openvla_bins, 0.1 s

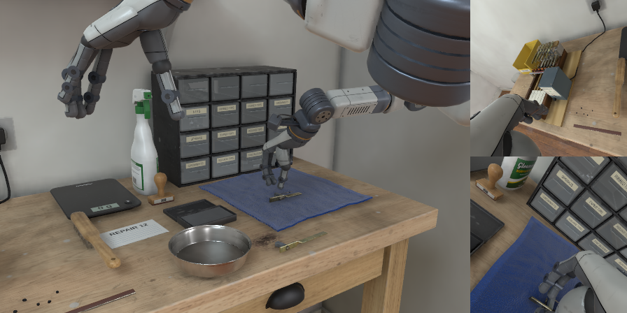R 98 60 1041, -1 96 27, -58 -22 78, 18, tips 15 30 124, 23 63 125, 6 64 125, -10 40 66, -22 39 60. L -127 -58 522, -1 96 28, 98 7 -20, 96, tips 15 12 123, 21 -106 124, 4 -106 125, -13 -107 122, -28 -104 102. Camera 414, 1 -96 -28

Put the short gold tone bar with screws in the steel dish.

128 128 129 128 128 128 50 128 128 128 128 128 128 128 128 128 128 128 128 128 128 128 128 128 128 128 128 128 255 128 128 128 128 128 128 128 128 128 128 128 128 128 128 128
